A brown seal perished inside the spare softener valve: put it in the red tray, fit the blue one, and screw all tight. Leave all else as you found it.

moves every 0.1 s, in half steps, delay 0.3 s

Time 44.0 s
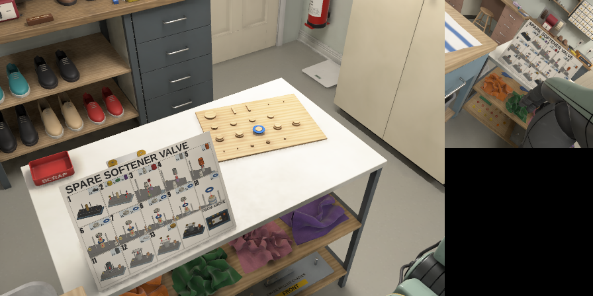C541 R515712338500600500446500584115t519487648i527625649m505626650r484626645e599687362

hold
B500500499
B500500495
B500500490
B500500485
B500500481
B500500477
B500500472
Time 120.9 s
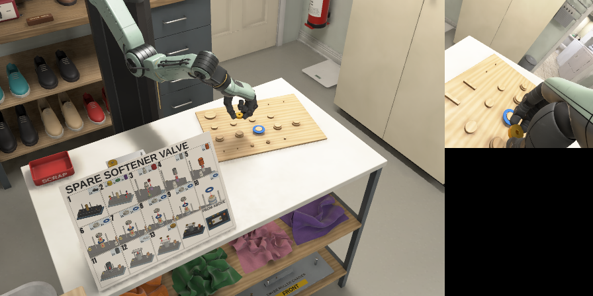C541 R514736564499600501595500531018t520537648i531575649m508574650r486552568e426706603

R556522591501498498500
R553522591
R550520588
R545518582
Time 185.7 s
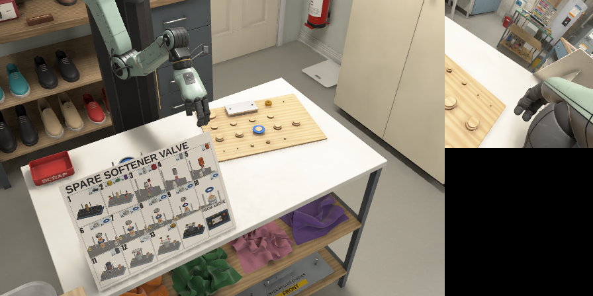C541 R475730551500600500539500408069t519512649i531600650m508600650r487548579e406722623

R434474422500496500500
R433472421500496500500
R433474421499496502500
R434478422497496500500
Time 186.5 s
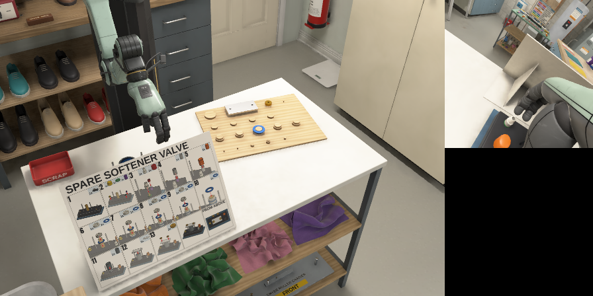C541 R446718516500600500545500410069t519512649i531600650m508600650r487548579e400716601

R454502445497498500500
R470502463498498499500
R484500482
hold
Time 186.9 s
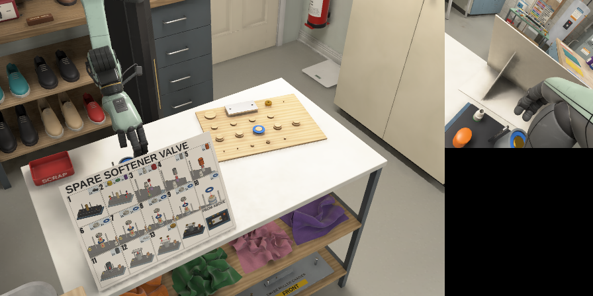C541 R431718499500600501547500412069t519512649i531600650m508600650r487548579e394711591

R500500500499500502500
hold
R502504501
R502518501
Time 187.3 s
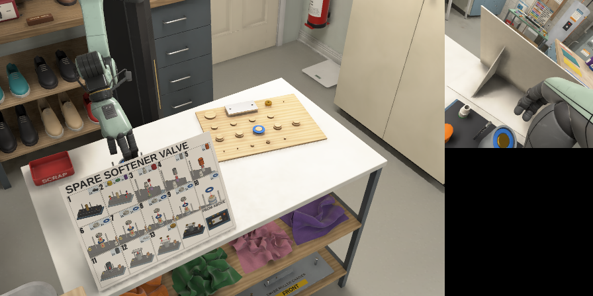C541 R427718494501600500548500412069t519512649i531600650m508600650r487548579e392709588

R499532502
R499542502
R499546502
R500542500
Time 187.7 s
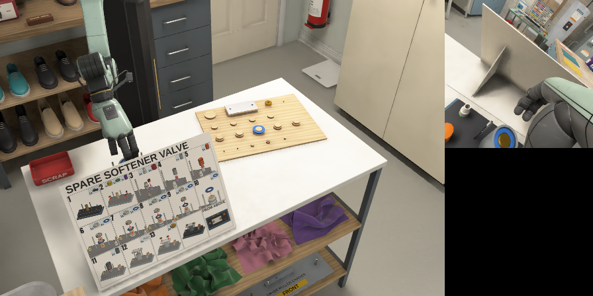C541 R427720494500600500548500412069t519512649i531600650m508600650r487548579e392710588

R500532500t500502500i500498500m500498500
R500520500t500505500i500495500m500495500
Rt500508500i500491500m500492500
Rt500511500i500489500m500490500
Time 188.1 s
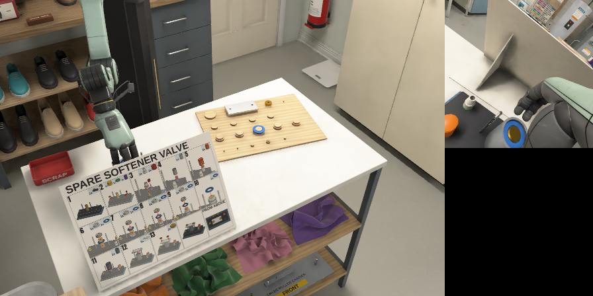C541 R427730494500600500548500412069t519512649i531600650m508600650r487548579e391712592

R500500500t500506500i500499500m500498500
Rt500505500i500498500m500498500
Rt501513498i499495499m500495498r500500497
R500496500t502521496i499489498m500489497r500500496
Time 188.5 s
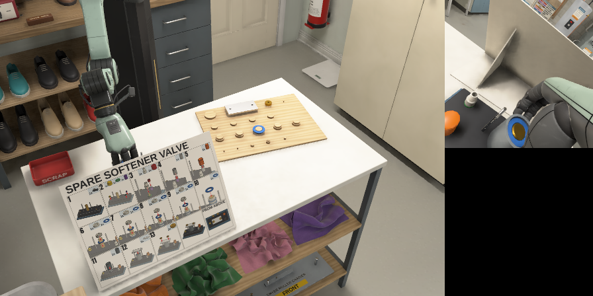C541 R427732494500600500548500412054t520519649i531591650m508592650r487548579e391713593

R500480500i499489498
R500460500t501522495i499486498m499487497r500500496
R500444500
R500438500r500500497
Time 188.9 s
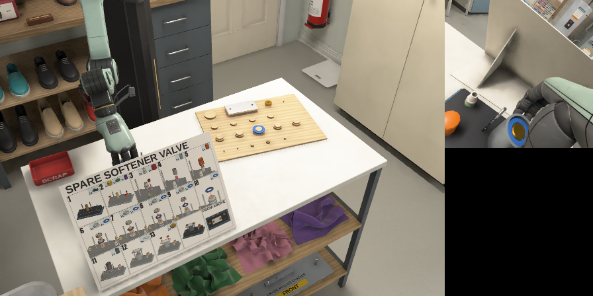C541 R427732494500600500548500412050t520522649i531591650m508591650r487548576e391713593

R500436500i499488498r500501497
R500438500
R500436500m500489497r500501497
R503438505
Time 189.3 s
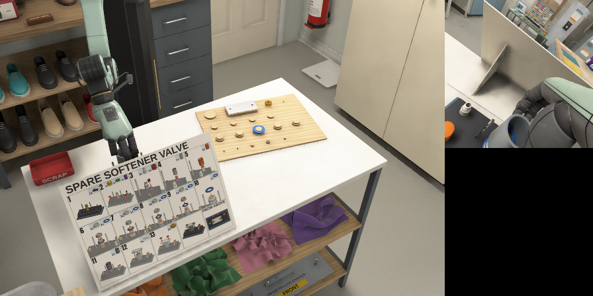C541 R427719494500600499548499412050t519521648i531590650m508590649r487548573e392710589

R516450528r500501498
R533466555
R547488576r500502498
R554506587502498501500
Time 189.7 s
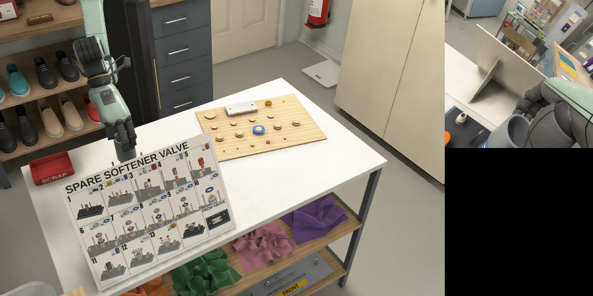C541 R427706495500600499548499412050t519521648i531590650m508590649r487549569e393705583

R556520591
R554526589
R552532588
R552534588
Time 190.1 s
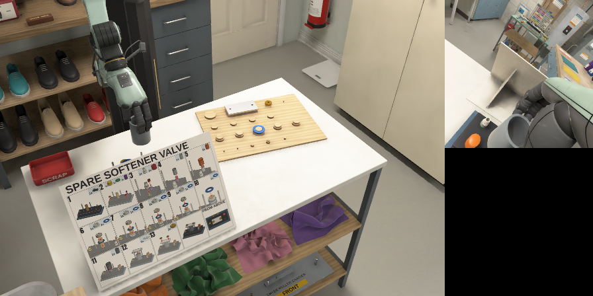C541 R438704512500600499548499413049t519521648i531590650m508590649r487551567e398709590

R554534587501498498500
R552536585
R551536584502498501500
R551536584
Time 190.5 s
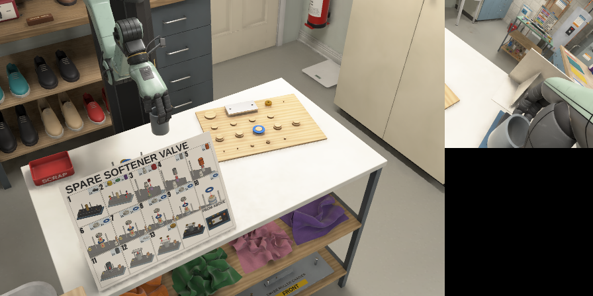C541 R450711532500600499549500413049t519521648i531590650m508590649r487552567e402717604

R552536585501498498500
R552538585501498498500
R551536584
R551536584
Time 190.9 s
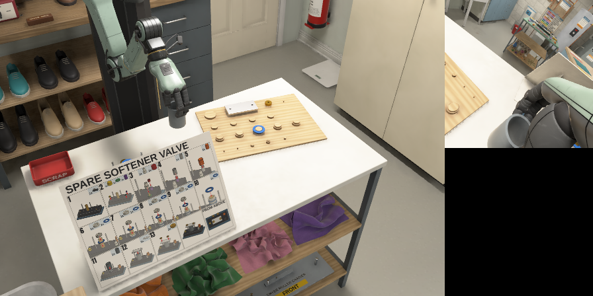C541 R461719551499600499550500413049t519521648i531590650m508590649r487552567e402722619

R552536585501498498500
R552536585
R549534583
R544532576502498501500
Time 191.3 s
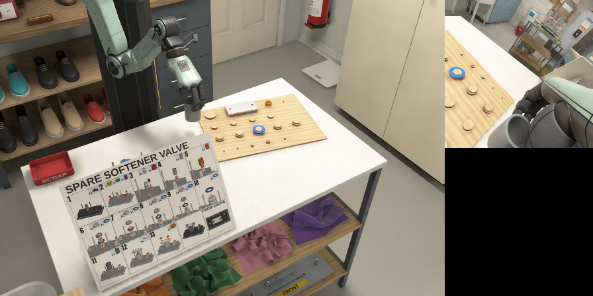C541 R473728570500600499550500413049t519521648i531590650m508590649r487552567e400725630

R533524557
R524516537501498498500
R512508517
R503502505
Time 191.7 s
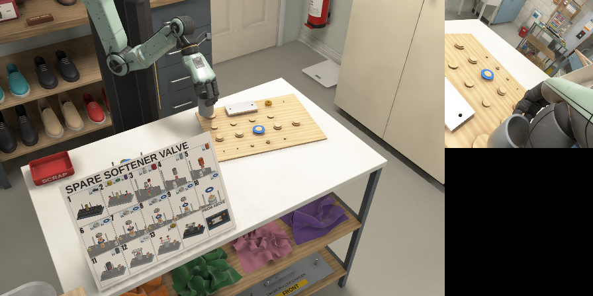C541 R484735587499600499551500414049t519521648i531590650m508590649r487552567e398726637

hold
hold
R500512500
R500526503
R499526502
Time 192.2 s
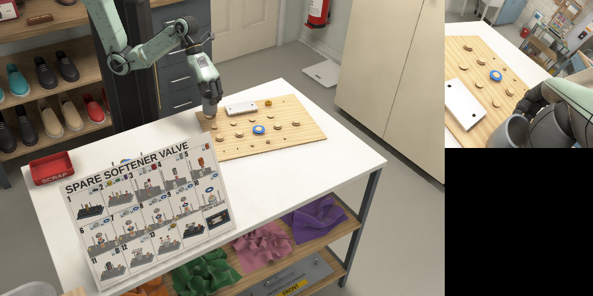C541 R486737591500600500552500414049t519521648i531590650m508590649r487552567e398726639

R497520500t502518497i499491498m500492498
R500512500t500506500i499497500m500497500
R500504500t500499500i500501500m500501500
R500500500
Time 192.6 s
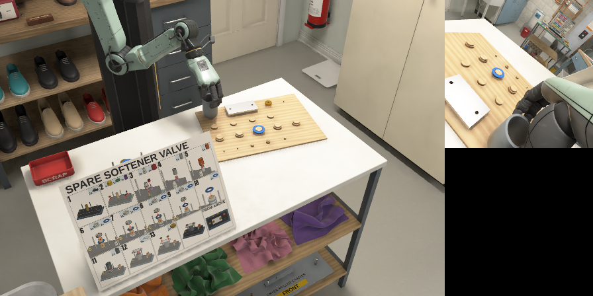C541 R486742591500600500552500414049t519521648i531590650m508590649r487552567e395727640

Ri500501500m500501500
Rt500500499i500501500m500501500
Rt500498500i500503500m500503500
Rt500494500i500508500m500507500r500499503
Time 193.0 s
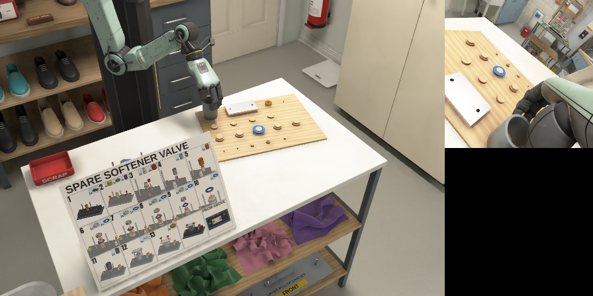C541 R486743591500600500552500414054t519519649i531591650m508592650r487552567e395727640

Rt500492500m500508500r500499506
R500492500t500495500m500505500r500499506
R500482500t500498500r500499507
R500470500r500499506
R498464499t500504500i500499500m500499500r500498506
